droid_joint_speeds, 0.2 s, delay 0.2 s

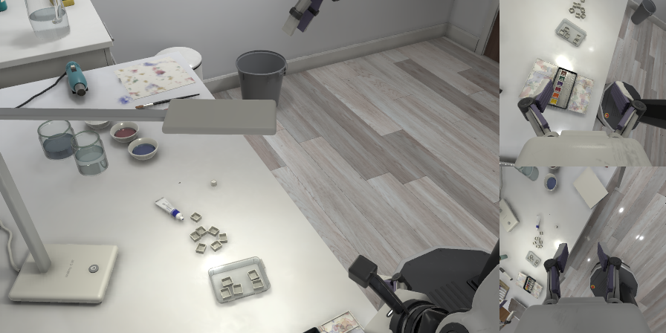R joints 163 59 140 -117 -56 -48, 427 -434 1052, 40 -22 -89, -82 -52 -24, 53. L joints 104 3 74 65 -53 58, 639 114 903, 6 -73 -68, -93 -29 24, 96. Torso joints 735. Camera 909 375 1462, -32 -69 -65, -91 42 -1

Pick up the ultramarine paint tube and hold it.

[-0.74, -1.04, -0.52, -0.37, 0.68, 1.01, 0.59, 0.04, 0.00, 0.07, 0.03, 0.03, -0.05, 0.00, 0.000]
